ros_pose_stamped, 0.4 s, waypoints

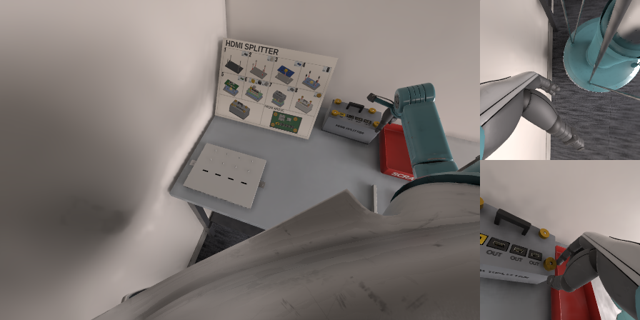R 310 -708 951, 1 -1 -100, 26 -97 1, 15, tips 15 25 124, 15 66 125, 7 44 74. L -22 256 644, -71 0 -70, -70 3 71, 96, tips 15 12 123, 21 -106 124, 4 -106 125. Base. Head -26 57. Camera 95 -31 1480, 49 -23 -84, -43 -90 0
right_pose: {position: {x: 0.3100, y: -0.7080, z: 0.9509}, orientation: {x: 0.991, y: 0.131, z: 0.006, w: 0.006}}
right_gripper: {position: 0.0154}
right_thumb: {thumb_x: 0.0151, thumb_y: 0.0246, thumb_z: 0.1242}
right_index: {index_x: 0.0153, index_y: 0.0661, index_z: 0.1248}
right_middle: {middle_x: 0.0065, middle_y: 0.0438, middle_z: 0.0745}
left_pose: {position: {x: -0.0222, y: 0.2563, z: 0.6442}, orientation: {x: 0.644, y: -0.661, z: -0.268, w: 0.277}}
left_gripper: {position: 0.0960}
left_thumb: {thumb_x: 0.0151, thumb_y: 0.0120, thumb_z: 0.1231}
left_index: {index_x: 0.0212, index_y: -0.1057, index_z: 0.1242}
left_middle: {middle_x: 0.0041, middle_y: -0.1062, middle_z: 0.1253}
base: {forward: 0.0000, left: 0.0000, turn_left: 0.000}
head: {pan: -0.445, tilt: 1.001}

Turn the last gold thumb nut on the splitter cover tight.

right_pose: {position: {x: 0.3102, y: -0.7138, z: 0.9521}, orientation: {x: 0.991, y: 0.131, z: 0.006, w: 0.006}}
right_gripper: {position: 0.0165}
right_thumb: {thumb_x: 0.0149, thumb_y: 0.0244, thumb_z: 0.1242}
right_index: {index_x: 0.0152, index_y: 0.0688, index_z: 0.1249}
right_middle: {middle_x: 0.0065, middle_y: 0.0439, middle_z: 0.0745}
left_pose: {position: {x: -0.0224, y: 0.2565, z: 0.6441}, orientation: {x: 0.644, y: -0.661, z: -0.268, w: 0.277}}
base: {forward: -0.0001, left: -0.0001, turn_left: 0.000}
head: {pan: -0.443, tilt: 1.001}
